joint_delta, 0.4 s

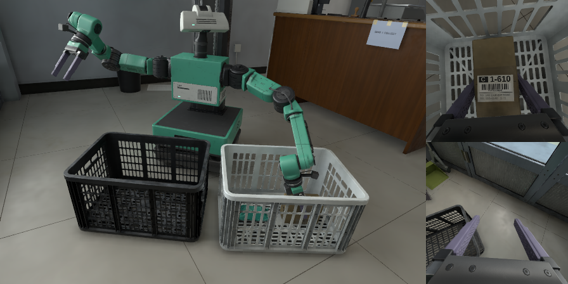R joints 94 83 -52 95 -107 94 25, 481 -414 525, 64 -23 -74, -34 -94 -1, 80. L joints 73 67 -113 51 -97 57 101, 379 566 72, -11 38 -92, 96 29 0, 80. Torso joints 78. Camera 1254 403 790, -85 -22 -47, -28 96 5

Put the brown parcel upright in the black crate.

L500499500498501501499491
